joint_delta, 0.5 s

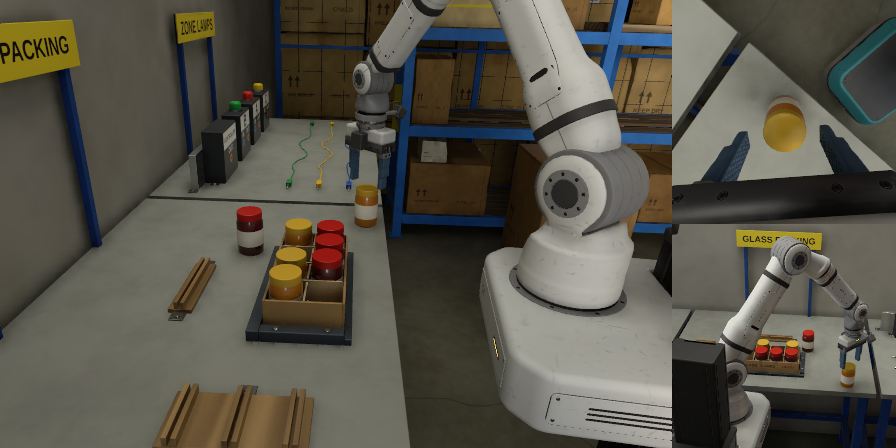R joints 48 30 108 0 42 -100, 401 -379 113, 0 -1 -100, -79 61 0, 76. Torso joints 503. Base. Camera 313 702 479, 13 -90 -41, -99 -16 2

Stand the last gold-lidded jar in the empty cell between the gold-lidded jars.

R498530509500461502466 B500500500
